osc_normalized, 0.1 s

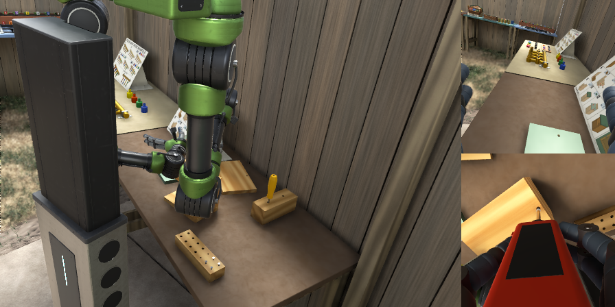R 393 -9 1150, 1 -1 -100, -52 -85 0, 35, tips 0 -26 144, 12 26 146, -12 26 146. L 411 260 1100, 30 95 -2, 95 -29 12, 126, tips 0 75 146, 12 -74 147, -12 -74 146. Base. Camera -516 -739 1781, 71 51 -48, 62 -77 11

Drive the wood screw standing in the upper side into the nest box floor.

[0.000, 0.000, -0.002, 0.000, 0.000, 0.000, 0.68, 0.000, 0.000, 0.000, 0.000, 0.000, 0.000, 0.000, 0.000, 0.000, 0.000, 0.000, 0.000, 0.000, 0.000, 0.000, -1.00, 0.000, 0.000, 0.000, 0.000, 0.000, 0.000, 0.000, 0.000, 0.000, 0.000, 0.000, 0.000]
